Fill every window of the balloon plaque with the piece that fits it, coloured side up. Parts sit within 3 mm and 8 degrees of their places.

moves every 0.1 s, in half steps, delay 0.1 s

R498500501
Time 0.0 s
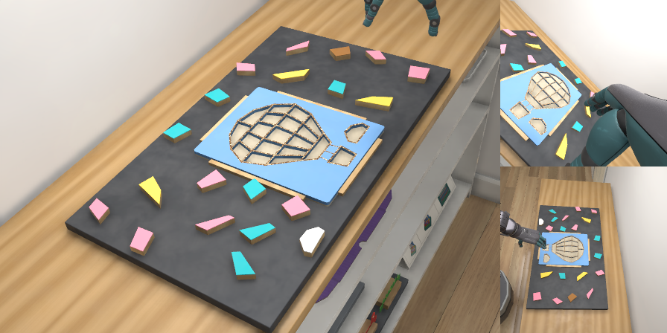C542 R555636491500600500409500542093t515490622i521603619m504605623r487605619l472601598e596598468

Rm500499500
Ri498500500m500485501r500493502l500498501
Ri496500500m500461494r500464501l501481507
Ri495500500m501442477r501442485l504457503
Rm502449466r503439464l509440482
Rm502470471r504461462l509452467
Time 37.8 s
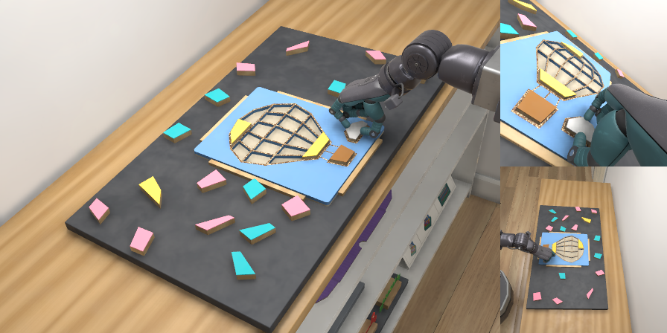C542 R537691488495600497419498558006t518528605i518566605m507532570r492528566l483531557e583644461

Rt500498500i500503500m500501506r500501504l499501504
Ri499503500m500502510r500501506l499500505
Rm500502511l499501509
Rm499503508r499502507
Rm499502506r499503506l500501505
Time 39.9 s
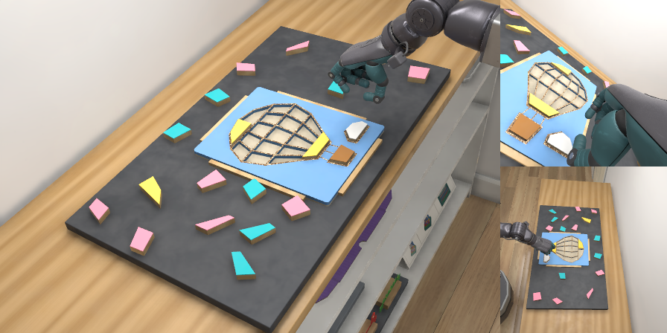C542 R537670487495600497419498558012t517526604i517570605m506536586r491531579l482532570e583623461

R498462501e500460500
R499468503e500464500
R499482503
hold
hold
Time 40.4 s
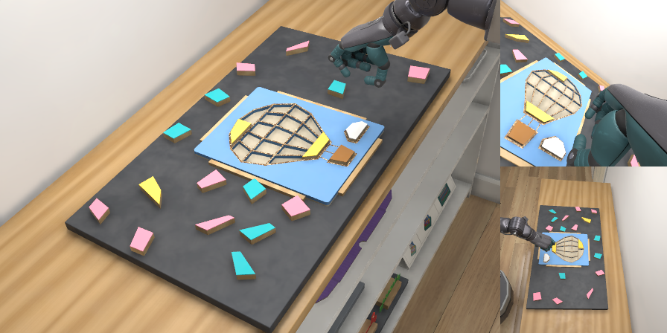C542 R537661488495600497419498558012t517526604i517570605m506536586r491531579l482532570e583614461

hold
R500500500
hold
B503502500
B512506500
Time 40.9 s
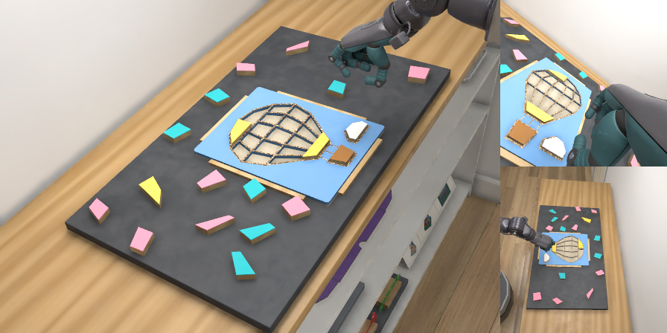C542 R537661487495600497419498558012t517526604i517570605m506536586r491531579l482532570e583614461

B524513500
B536519500
B545524500
B552527500
B557530500
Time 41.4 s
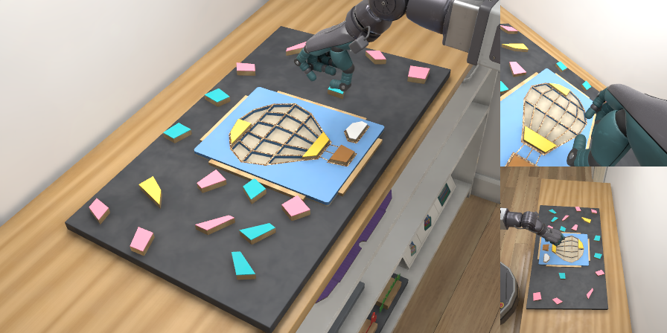C542 R518661486495600497419498558012t517526604i517570605m506536586r491531579l482532570e567615460

B557530499
B555529499
B550526500
B543522500
B533517500
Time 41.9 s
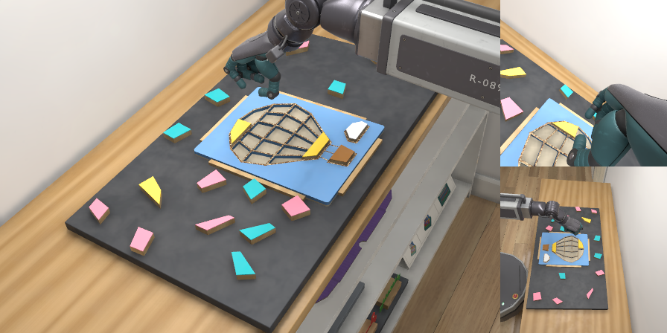C542 R486662484495600497419498558012t517526604i517570605m506536586r491531579l482532570e536614458

B522512500
hold
hold
hold
hold
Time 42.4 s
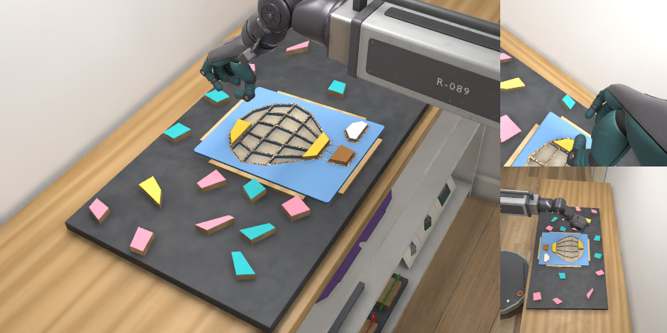C542 R478661484495600497419498558012t517526604i517570605m506536586r491531579l482532570e525614457

hold
R522504522500492500500t500499500
R549506547500482500500
R572512567499476498500
R586518577501472497500
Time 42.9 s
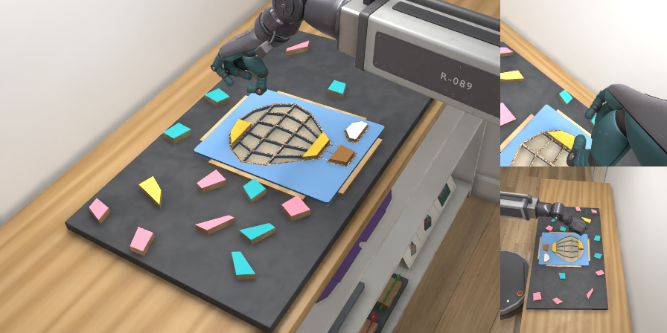C542 R485662490495600497414498551013t517525604i517570605m506536586r491531579l482532570e529615462

R592526584501468497500
R592530584501468497500
R590532584501468497500
R590534584502468499500
R590534584502468499500
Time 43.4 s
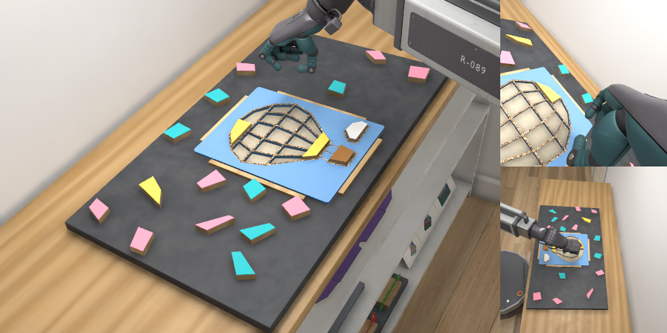C542 R509669511497600497403498526013t517525604i517570605m506536586r491531579l482532570e548620485

R590534582503468497500
R590534582503468497500
R590534582503468497500
R590534582501470497500
R589536580501470497500
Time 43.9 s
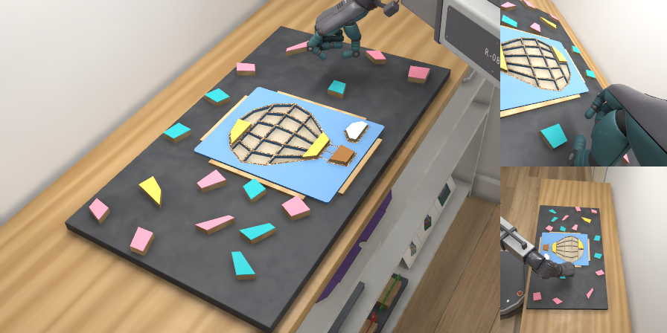C542 R533678532499600498400499497013t517525604i517570605m506536586r491531579l482532570e566627511

R590540582501468497500
R587542579503468497500
R572540565503474497500
R553532546502482499500
R527518525
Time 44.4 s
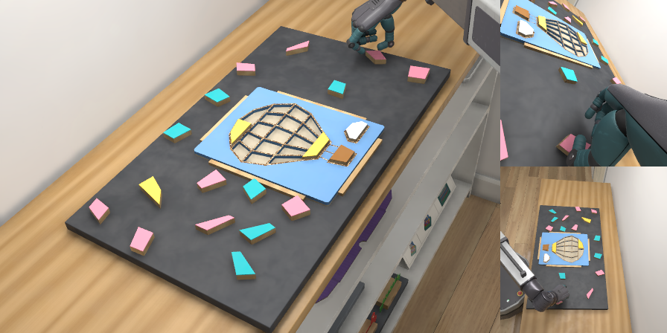C542 R555688551500600500404500472013t517525604i517570605m506536586r491531579l482532570e582636537

hold
hold
hold
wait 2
R496500499
hold
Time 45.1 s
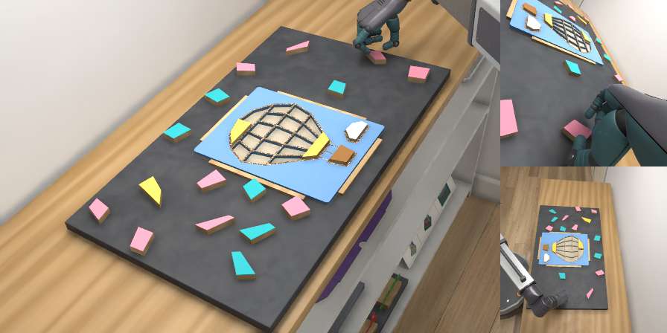C542 R557690553500600500405500470013t517525604i517570605m506536586r491531579l482532570e585638541

hold
R497500499
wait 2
R500502500
R502506499499500498500
R502514499
R500518500
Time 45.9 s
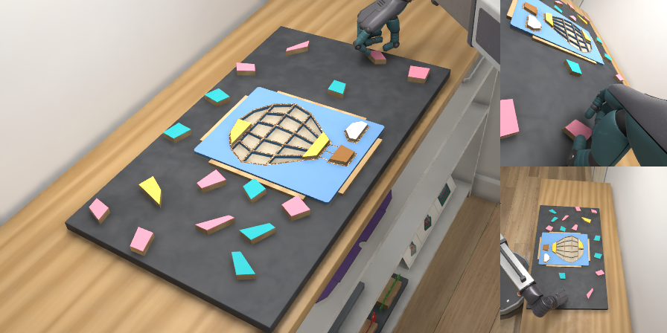C542 R557690553500600500405500470013t517525604i517570605m506536586r491531579l482532570e585638541

R498518501
R498514501
R497508499
hold
Rt500502500i500498500
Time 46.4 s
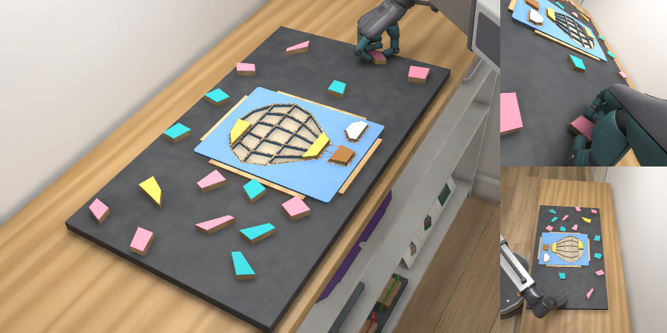C542 R557694553500600500405500470013t517525604i517570605m506536586r491531579l482532570e585641541

R498500501t501505500i501495500
hold
Rt500504500i500495500
Rt500499499i500499499
Rt500501498i500497498m500499498r500499497l501500499
Rt500503498i501495497m500498496r500499496l501499496
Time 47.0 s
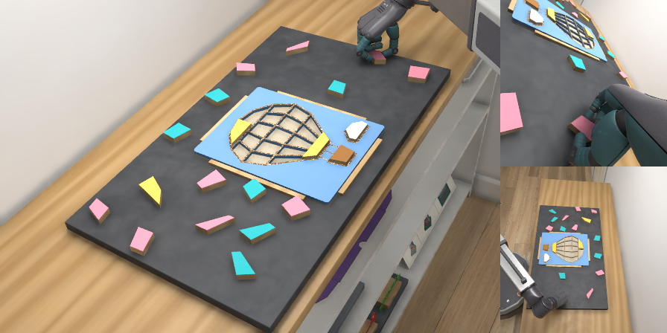C542 R557694553500600500405500470008t517528604i518566605m506536586r491531579l482532570e585641541

R497494499m500498496l502499496
R497488499t500505498i501495498m500498496r500499496l502499496
R498476501m500498496r500499496l502500496
R498470501m501499496r500499496l501499496
R498478501m501499496r500499496l501499496
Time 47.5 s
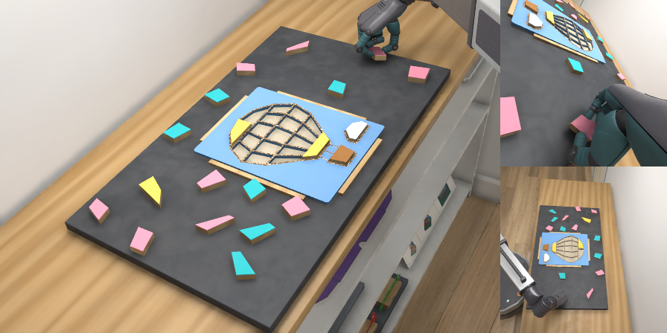C542 R557691553500600500405500470005t517529604i518565604m506533580r491530573l484531563e585639541

Rm500499496r500499496l500499496
Rm500499496r500499496
Rm500499496r500499496l500500498
R495500497500502500500i501494498m500499496r500500496l500501498
R481494487500518500500m500500497r500500496
R462490472502536499500
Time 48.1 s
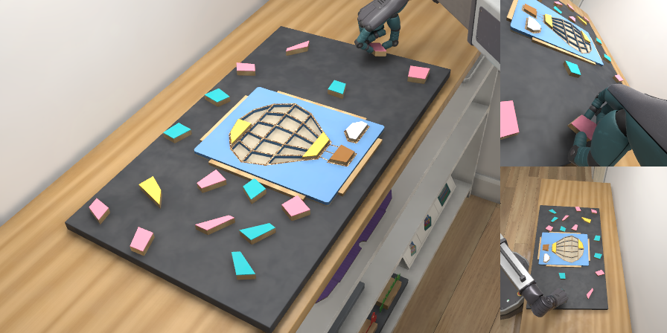C542 R557689553500600500405500470004t517529604i518565605m507532574r491528568l483530558e585637541

R447488458501554497500m500501498r500500497
R436488453499564498500
R433492450500570500500
R431496449502570499500
R431498449502570499500
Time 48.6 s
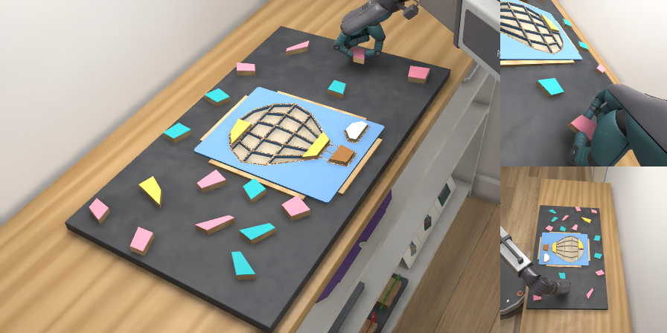C542 R544686543501600499402501517004t517529604i518565605m507532571r492528565l483531556e576634519

R431498449500570500500
R433500450500570500500
R431500449501570497500
R431500449501570497500
R431500449500570500500
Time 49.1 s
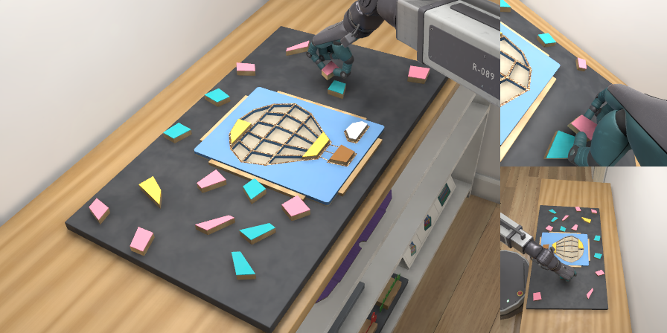C542 R527686530502600498431502572004t517529604i518565605m507532571r492528565l483531556e558633491

R431500449498572501500
R431502451500572500500
R432504453500570500500
R435508454500568500500
R446510463500556500500
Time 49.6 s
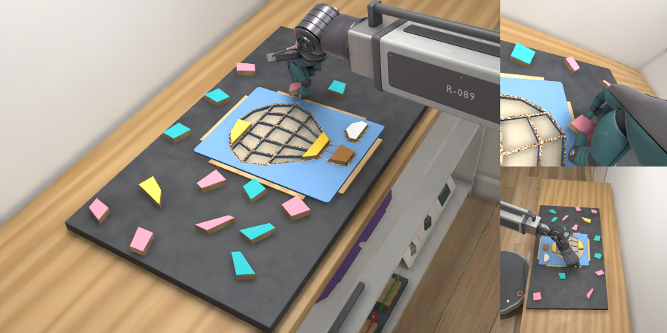C542 R510687517500600497487503599004t517529604i518565605m507532571r492528565l483531556e533634473

R462512472500542500500
R479508486500522500500
hold
hold
R501500502498500501500
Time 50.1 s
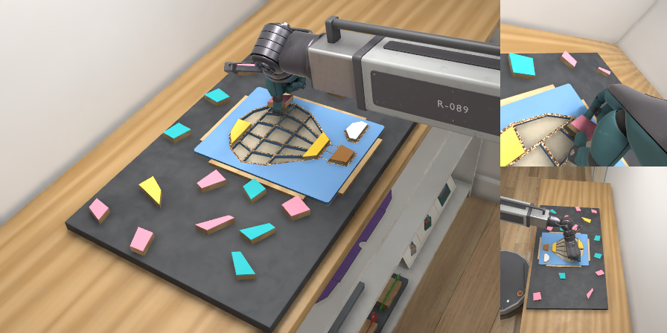C542 R501689510499600498518502598004t517529604i518565605m507532571r492528565l483531556e518635467

hold
hold
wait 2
R501502502
hold
R501502502
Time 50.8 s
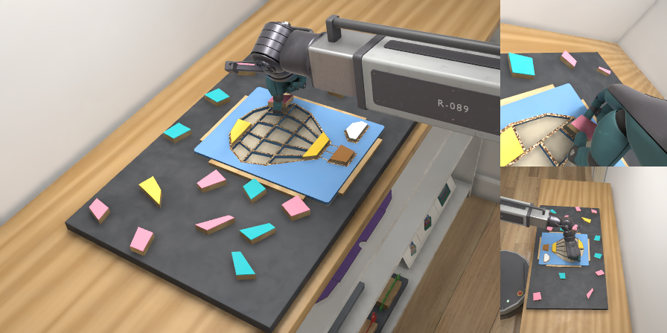C542 R501689511499600497518503598004t517529604i518565605m507532571r492528565l483531556e519635468

hold
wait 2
R496506501
R494512502
R496514501
R498512501
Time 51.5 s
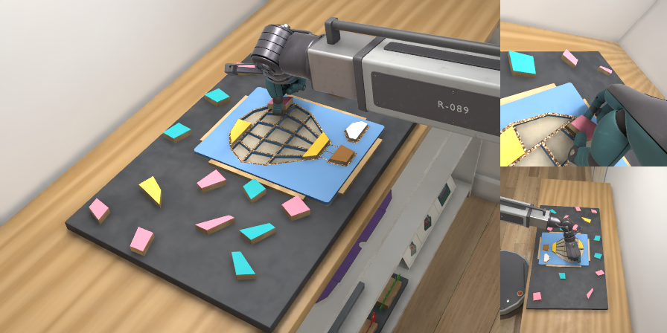C542 R501690511499600497518503598004t517529604i518565605m507532571r492528565l483531556e518636468

R498510501
R498508501t501503499i500496499m500500499
Rt500501500i500499500m500500499r500500499
R501502502t500499500i500501500m500500501r500500501l499500500
Rm500500501r499500500l500500499
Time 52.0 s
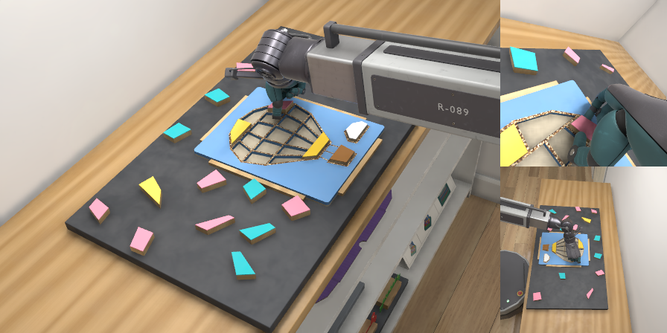C542 R501692511499600497518503598005t518529604i518566605m507532570r492528565l483531556e518638468

Rt500499500i500501500r500500499l501500500
Rt500499500i500501500r500500499l501500500
Rt500497500i500502500
Rt499497499i500503500
Rt500499500
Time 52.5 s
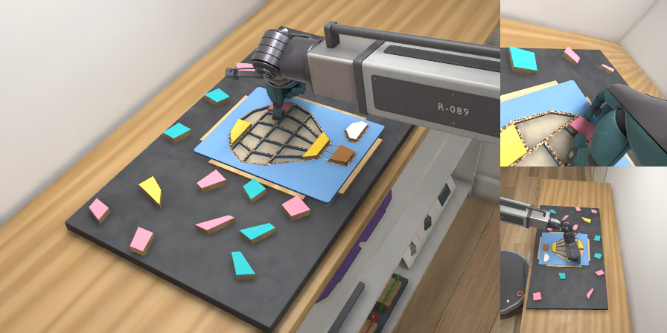C542 R501692511499600497518503598009t518526604i518568605m507532571r492528566l483531556e518638468

R498500501
Rt500501500
Rm500500501r500500501l500500501
Rm500501508r500500504l500500506
R498498501t499499500i499501500m500502509r500502509l499500510
R498486501t500499500m500502509l499500507
R495472497499502498500m499503508r500502506l499501508
R474472479499510498500m499502507r500501504l500501506
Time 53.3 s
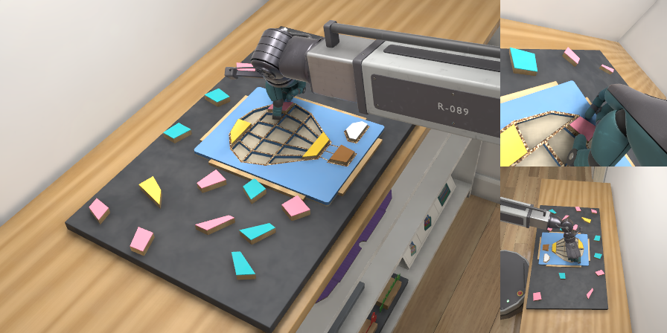C542 R501691511499600497518503598012t517525604i517570605m507534579r492530573l482531564e518637468

R448480456500520500500r500501503l500501505
R424486434502528499500
R410492422502534499500l500501502
R404498418499536498500
R401502416499536498500
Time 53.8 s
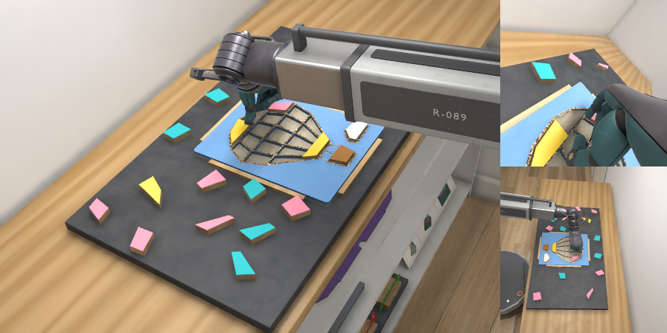C542 R487686498499600499537501593013t517525604i517571605m506536586r492531578l482532570e501634458

R401502416499536498500
R403502416500538500500
R401504416500538500500
R401504416499538498500
R401508416497536499500
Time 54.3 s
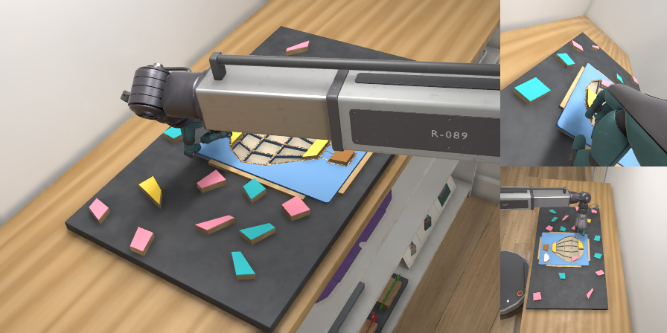C542 R462686476499600500565500576013t517525604i517571605m506536586r492531578l482532570e470635444

R406512419497536499500
R422516435500530500500
R442518451500522500500
R471512476498512501500
R489504493
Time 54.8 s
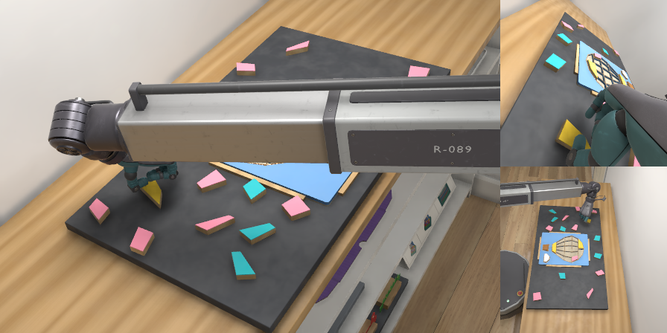C542 R440689458500600501584499555013t517525604i517571605m506536586r492531578l482532570e443638433

hold
hold
hold
hold
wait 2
R501512504
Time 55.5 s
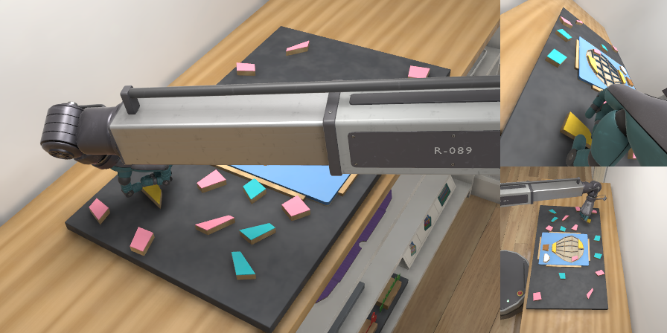C542 R439689456500600500585500553013t517525604i517571605m506536586r492531578l482532570e441638433

R503524503500498500500
R503526503
R501518502
hold
R501502502
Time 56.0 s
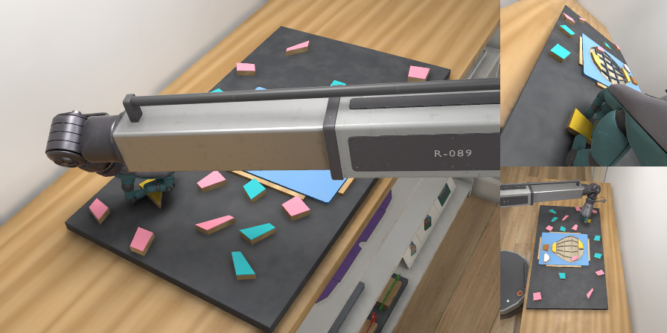C542 R439694457500600500584500554013t517525604i517571605m506536586r492531578l482532570e442642433

Rt500502500i500499500
Rt500505500i500495500
hold
Ri501495500
Rt500498499i500499499
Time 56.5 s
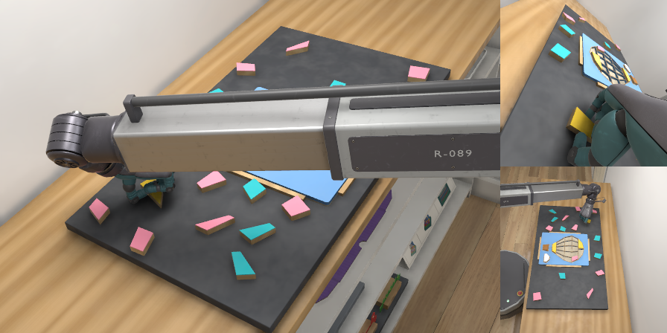C542 R439694457500600500584500554008t517529604i517568605m506536586r492531578l482532570e442642433

Rt500501498i500497498m500500498r500499497l501500498
Rt501503498i501496498m500498496r500499496l501499496
R500494500m500498496r500499496l502499496
R500486500t501505499i501495498m501498496r500499496l502499496
R499476503t500505499m501498496r500499496l502500496
